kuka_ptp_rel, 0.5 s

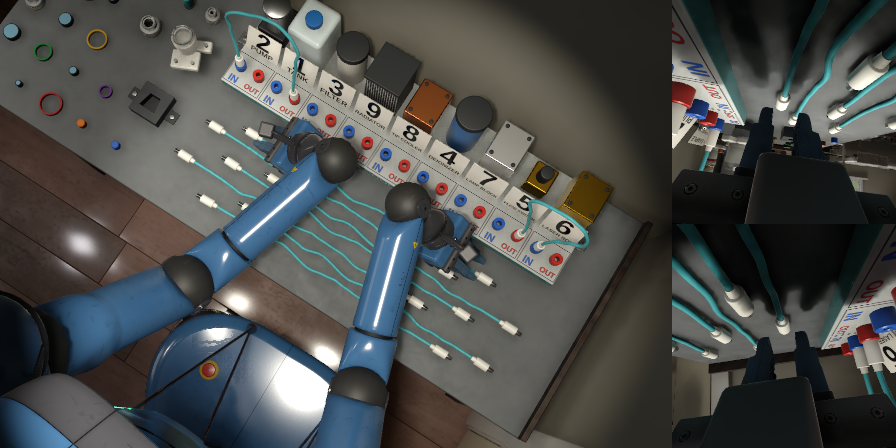R joints -16 21 79 -43 -108 -84, 540 -236 50, -1 -68 -73, 100 -2 -1, 24. L joints -19 22 76 -43 -108 -83, 550 210 49, 2 68 -73, -100 3 0, 23. Torso joints 641. Base. Camera 274 -115 1497, 14 9 -99, 52 -86 0

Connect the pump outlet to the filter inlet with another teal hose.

R: PTP_REL {A1 3.27, A2 -1.21, A3 -2.74, A4 0.51, A5 4.94, A6 0.54}
L: PTP_REL {A1 3.14, A2 -1.13, A3 -2.91, A4 0.25, A5 5.28, A6 0.12}
